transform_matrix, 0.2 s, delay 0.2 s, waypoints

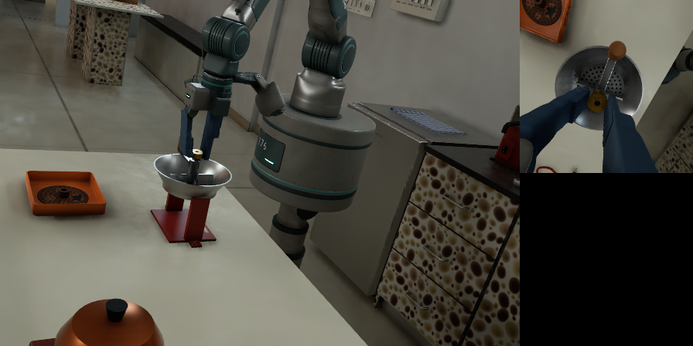R 515 264 182, 0 -1 -100, -100 -4 0, 28. Camera 1035 1236 580, -54 -77 -35, -84 49 22
matrix: 0.039 -0.999 0.003 0.515 -0.999 -0.039 -0.009 0.264 0.010 -0.003 -1.000 0.182; gripper: 0.028

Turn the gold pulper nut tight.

matrix: -0.458 -0.889 0.000 0.516 -0.889 0.458 -0.003 0.270 0.002 -0.001 -1.000 0.182; gripper: 0.000
